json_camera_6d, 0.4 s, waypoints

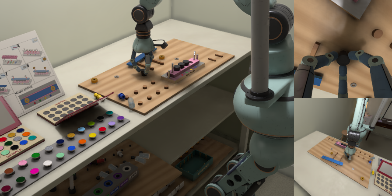R -13 -126 1701, 2 87 49, -64 39 -66, 26, tips 0 -20 147, 19 11 147, -19 11 147. Base. Camera 779, -1 -87 -50
{"arm": {"position": [-0.013, -0.126, 1.701], "rotation": [0.765, 0.308, -0.566, -0.644, 0.386, -0.661], "gripper": 0.026, "thumb": [0.000, -0.020, 0.147], "index": [0.019, 0.011, 0.147], "middle": [-0.019, 0.011, 0.147]}, "base": [0.000, 0.000, 0.000]}

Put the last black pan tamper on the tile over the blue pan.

{"arm": {"position": [-0.013, -0.126, 1.701], "rotation": [0.765, 0.308, -0.565, -0.644, 0.386, -0.661], "gripper": 0.009, "thumb": [0.000, -0.011, 0.143], "index": [0.007, 0.004, 0.141], "middle": [-0.007, 0.004, 0.141]}, "base": [0.000, 0.000, 0.000]}
